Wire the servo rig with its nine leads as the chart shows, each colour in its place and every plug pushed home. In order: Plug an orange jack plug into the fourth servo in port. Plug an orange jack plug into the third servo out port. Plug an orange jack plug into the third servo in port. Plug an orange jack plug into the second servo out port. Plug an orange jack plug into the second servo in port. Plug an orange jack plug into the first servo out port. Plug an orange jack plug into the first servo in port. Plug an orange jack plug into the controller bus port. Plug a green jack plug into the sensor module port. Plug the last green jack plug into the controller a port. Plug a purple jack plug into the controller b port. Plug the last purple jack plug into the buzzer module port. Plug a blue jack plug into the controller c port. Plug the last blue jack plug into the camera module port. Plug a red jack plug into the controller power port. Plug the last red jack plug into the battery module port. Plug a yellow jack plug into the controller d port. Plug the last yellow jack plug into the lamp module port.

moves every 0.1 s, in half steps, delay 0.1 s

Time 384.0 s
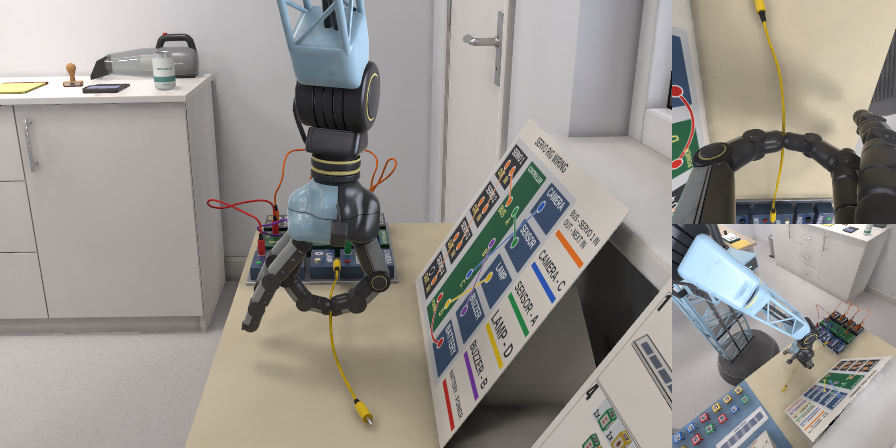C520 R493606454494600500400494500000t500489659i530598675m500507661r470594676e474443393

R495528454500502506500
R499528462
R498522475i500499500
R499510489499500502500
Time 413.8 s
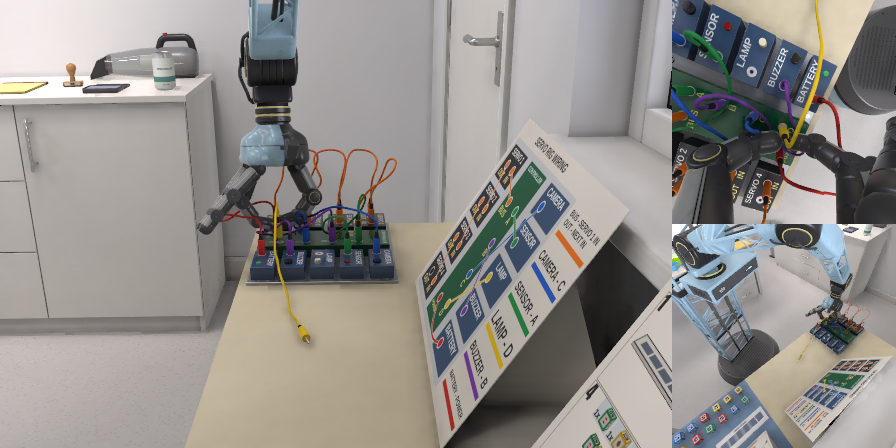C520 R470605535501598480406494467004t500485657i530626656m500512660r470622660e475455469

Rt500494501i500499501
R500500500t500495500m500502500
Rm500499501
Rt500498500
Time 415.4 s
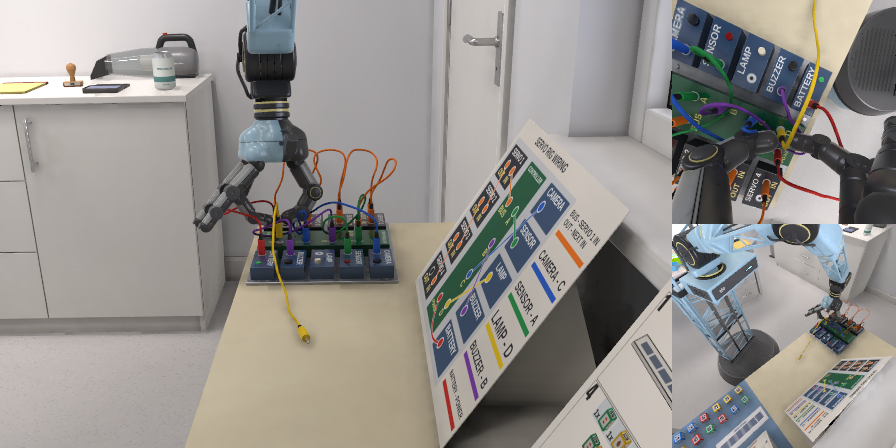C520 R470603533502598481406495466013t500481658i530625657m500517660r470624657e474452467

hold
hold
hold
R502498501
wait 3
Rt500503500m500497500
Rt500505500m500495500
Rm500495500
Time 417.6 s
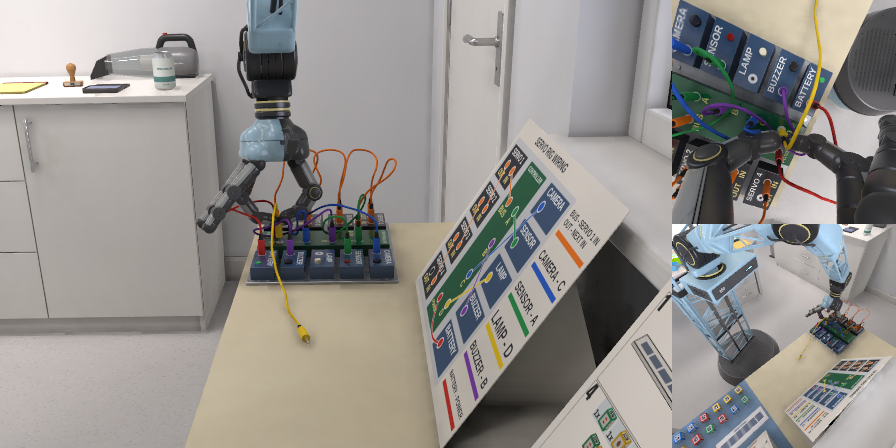C520 R470603533502598481406495467004t500485658i530623658m500512660r470622660e474452467

hold
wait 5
R500506500
R500510500
R500514500
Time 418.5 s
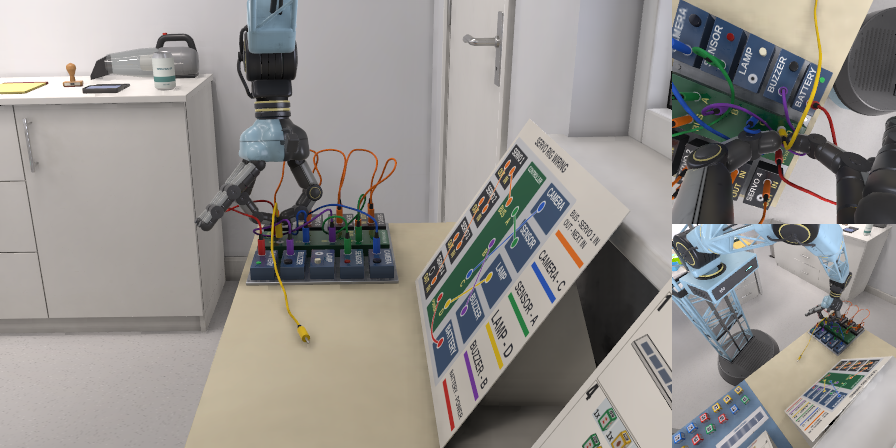C520 R470603533502598481406495467004t500485658i530626656m500512660r470623659e474452467

R500516500
R500520500
R500522500r500505495
hold
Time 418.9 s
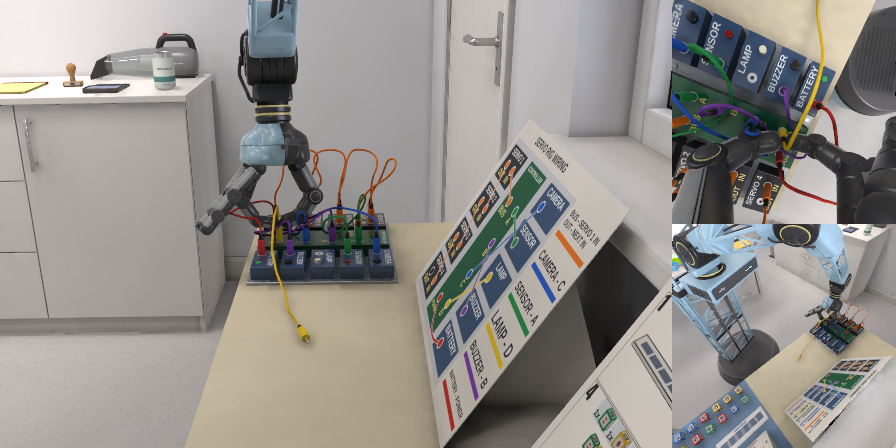C520 R471605533502598481406495467004t500485658i530626656m500512659r470623659e475454468

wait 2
R498510499t500497501i500499501m500503502r500501499
R498508499t500495501m500506502
R498504499498500499500t500494501m500507502r500502498
R497498500m500506501
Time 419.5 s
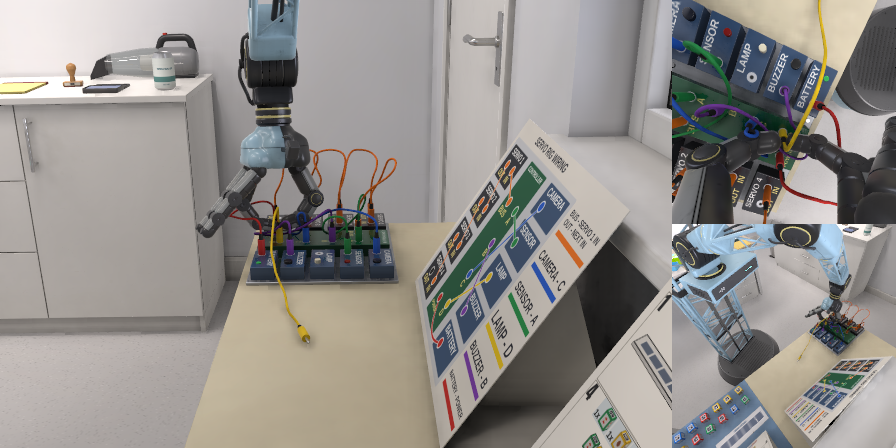C520 R471606533502598481406495467007t500483657i530625656m500514660r470623658e475454468

R499492502m500501500
R500490500t500498500
R500474500m500498500
R496452499e498470477
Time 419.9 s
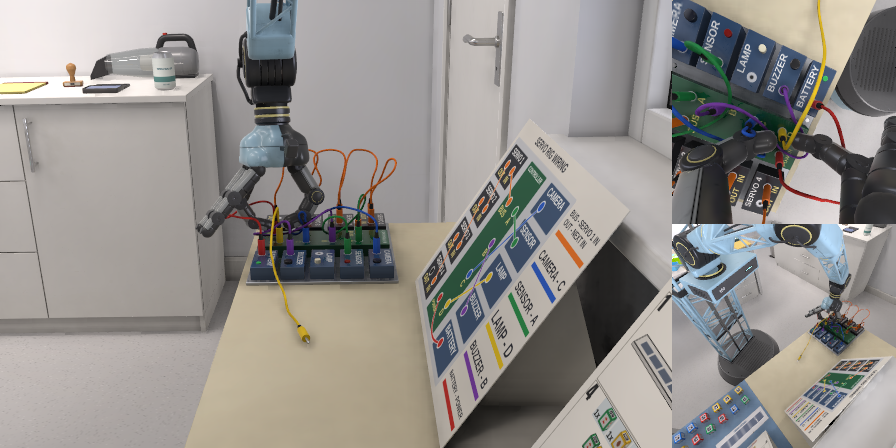C520 R470605533502598480406496467016t500479658i530625657m500518660r470623659e474453468

R490426499m500499500e491448474
R484410491503500500500t500501500e485430466
R485416463504502501500t500502500
R490436423507504501500
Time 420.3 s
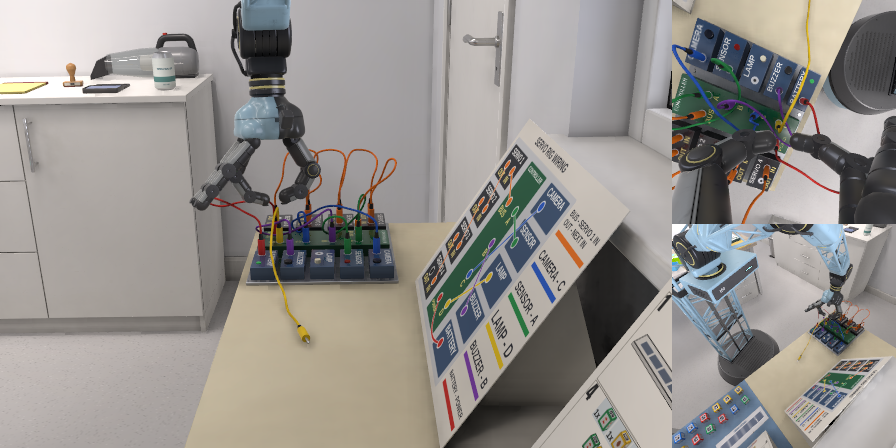C520 R469591533503598482406497466015t500479658i530625657m500517660r470623659e472443463

R504468389510506504500
R511494374513506503500
R518512370513504503500
R521516370513504503500e502482379
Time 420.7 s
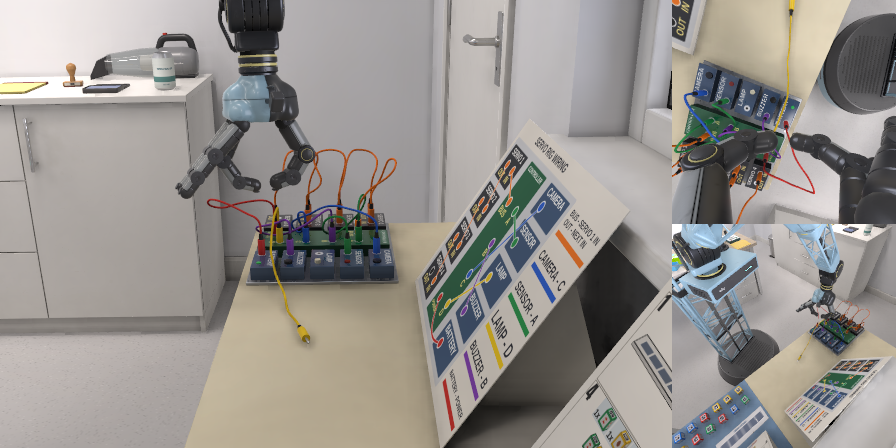C520 R468583512502599489405499469013t500480658i530625657m500517660r470623659e471429443

R528522373510504504500e503496384
R538532377507502504500e504508392
R544538382506500502500e503518399
R546544389506500502500
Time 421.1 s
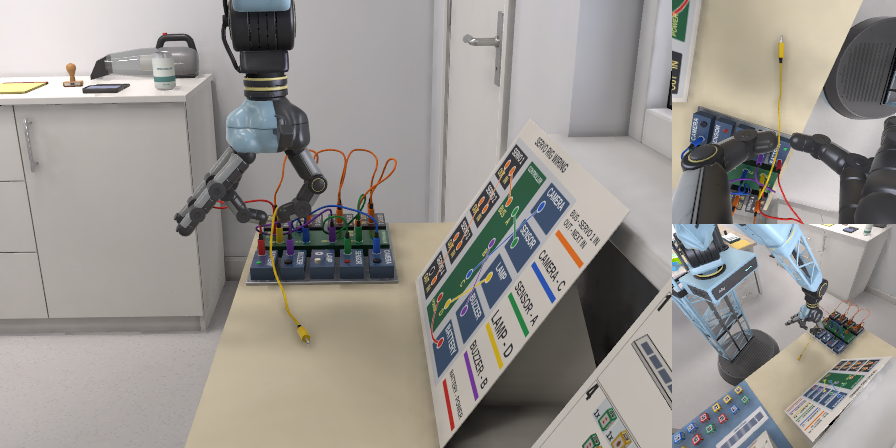C520 R474588486500600496404499471013t500480658i530625657m500517660r470623659e471427419

R539558404
R532570424502500501500
R519566450
R511552469
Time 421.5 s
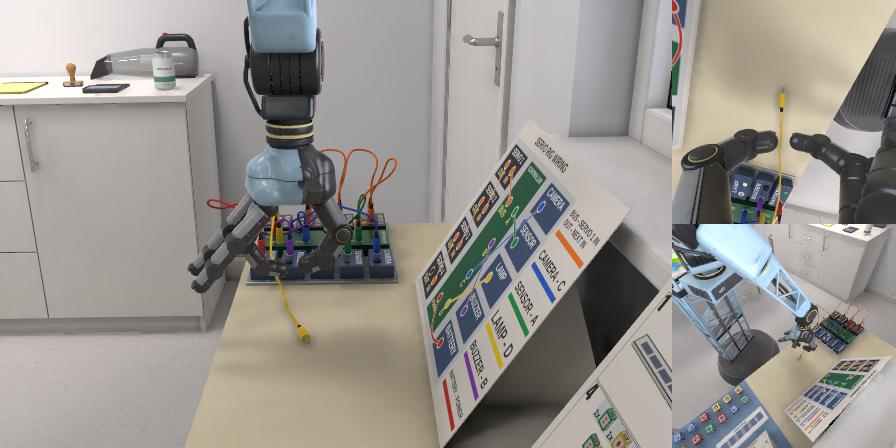C520 R482600466498600500404498471013t500480658i530625657m500517660r470623659e473435403

R505528488
hold
hold
hold
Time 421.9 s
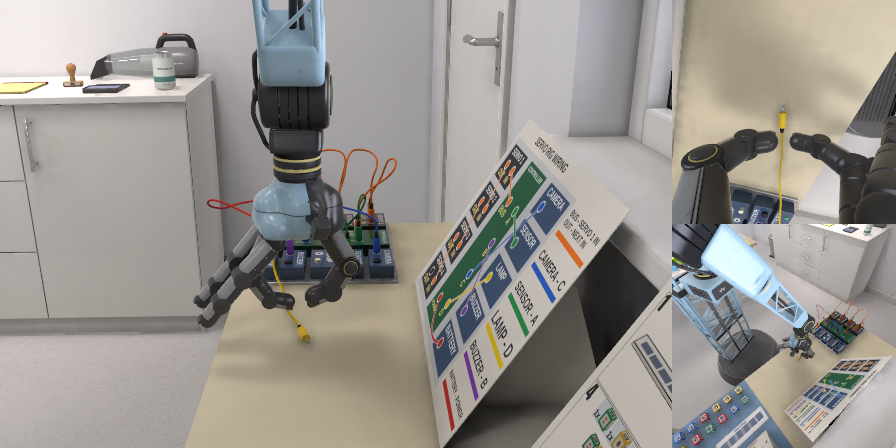C520 R483607462498600500404498471013t500480658i530625657m500517660r470623659e475440402

R498518499
R498536499
R500548500
R501546498
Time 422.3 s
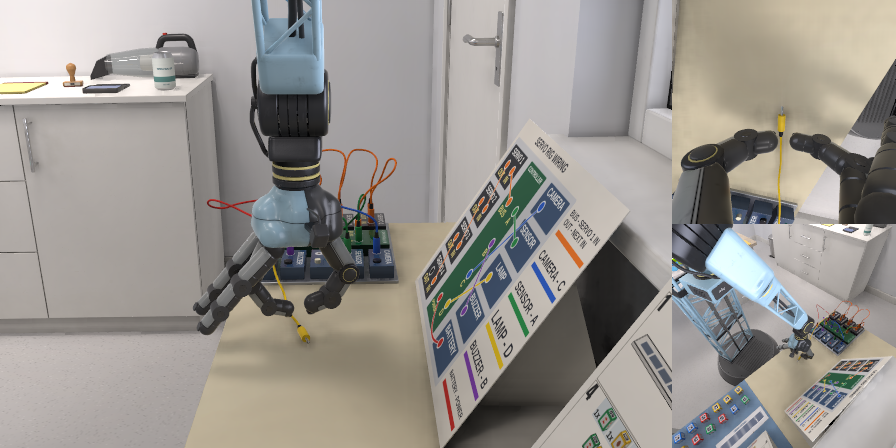C520 R483611462498600500404498471013t500480658i530625657m500517660r470623659e477445404

R500536497
R500522500500500500500
R500510500
hold
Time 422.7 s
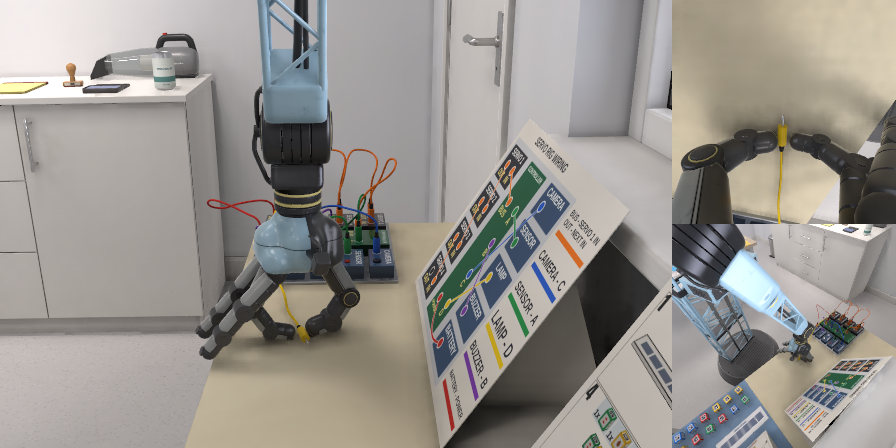C520 R483618462498600500404498471013t500481657i530625657m500517660r470623659e479449405

R500504500
hold
Rt500500501m500499500r500502498
Rt500504501m500495500
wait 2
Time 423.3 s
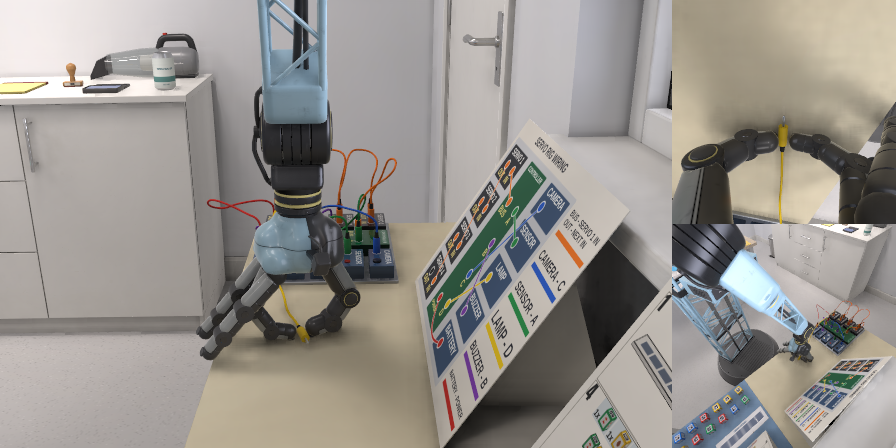C520 R484618462499600500404499471011t500481657i530625657m500516660r470623659e479449405

Rt500499500m500500501
Rt500505497i500496503m500489494r500500499
Rt500511493i500493506m500479487r500497502
Rt500517490i500493506m500473481r500494505
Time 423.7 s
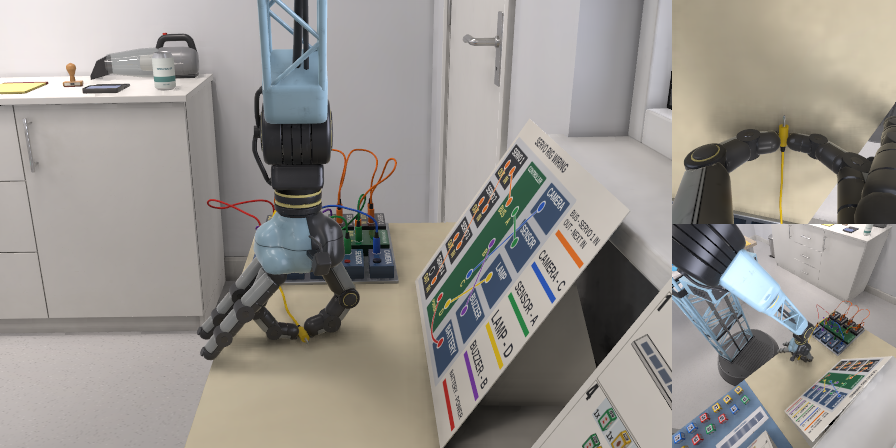C520 R484618462498600500404498471005t500484657i530623659m500512659r470620661e479449405

Ri500492506r500494505
Rt500517491i500492506m500475483r500495504
R500498500i500492506m500474483r500496503
R500480503t500517490i500492506r500496503
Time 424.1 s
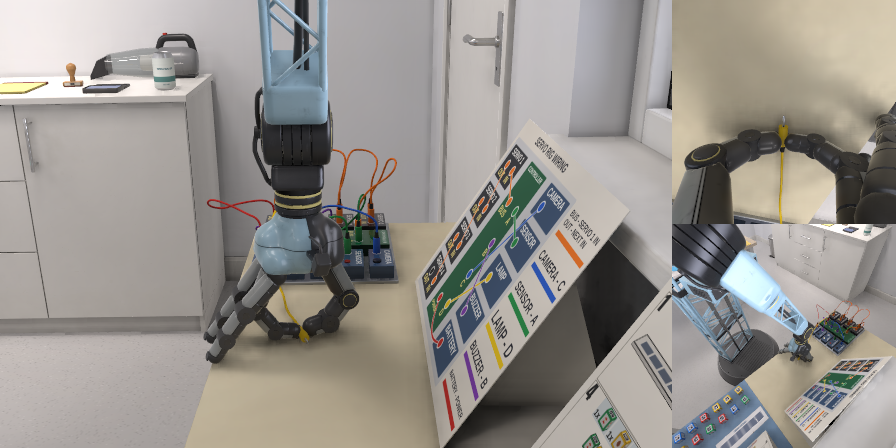C520 R483618462498600500404498471002t500485656i530618663m500511658r470613667e479449405

R496460505503496500500i500492505m500474482r500496503e486470485
R473450516509480505500t500515491i500492505m500475483e482468466
R446454525518462513500i500492505
R431470530521454518500i500492505
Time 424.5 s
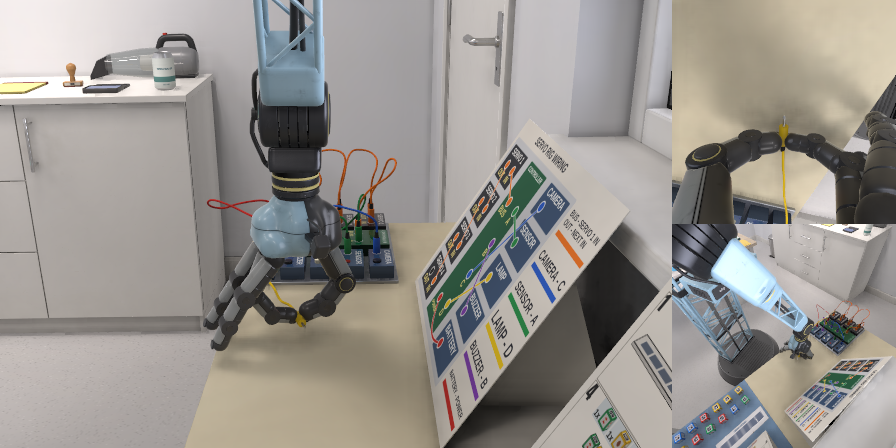C520 R481611464497600502406497465002t500485657i530608669m500511659r470609670e477445402

R428486530521450521500i500492505
R424494532519448524500
R423496534516446527500
R419496535515446529500
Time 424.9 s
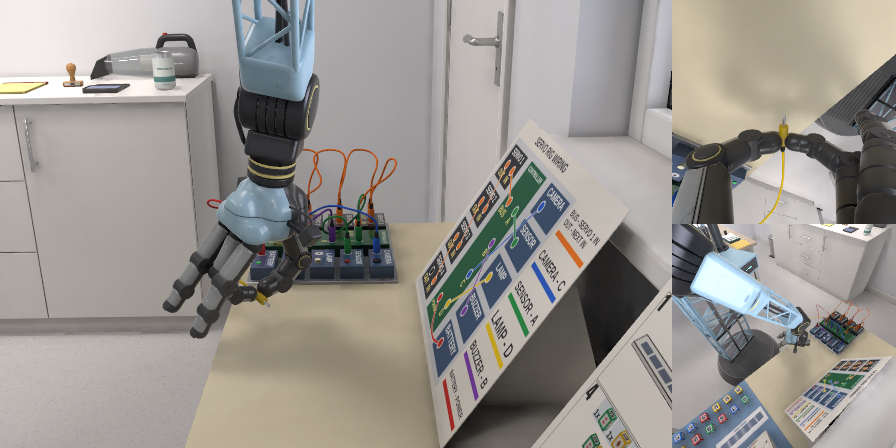C520 R466607470480597511425493434002t500485657i530600675m500511659r470609670e476450390

R416496538514442533500
R415498543510438538500i500501499
R438512547507440538500
R466528548505446536500
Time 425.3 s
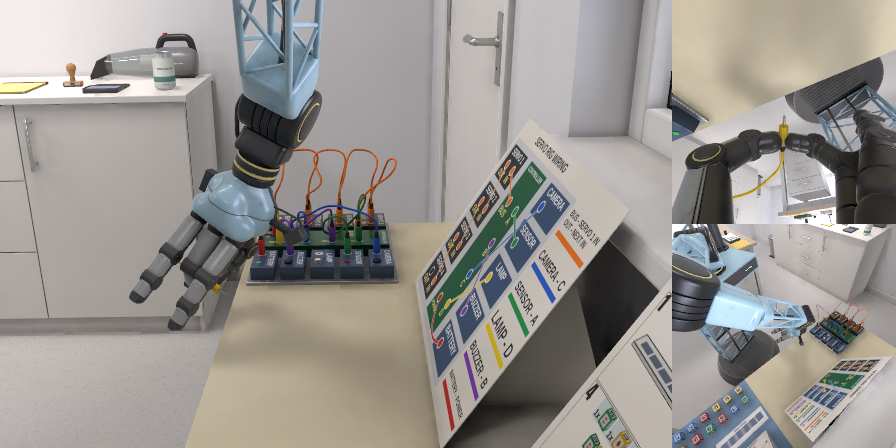C520 R449605478455589506462487409002t500485657i530599675m500511659r470608670e480468387

R494536540502458531500t500515490i500498500
R511534530500470524500
R513522519499484513500
R506510508
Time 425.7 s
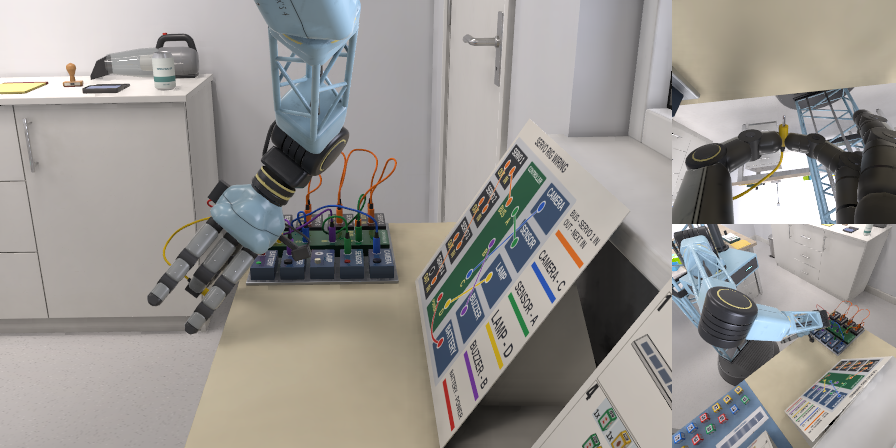C520 R446611486437577491496485401002t500485657i530597675m500511659r470608670e485489400

hold
hold
hold
hold
hold
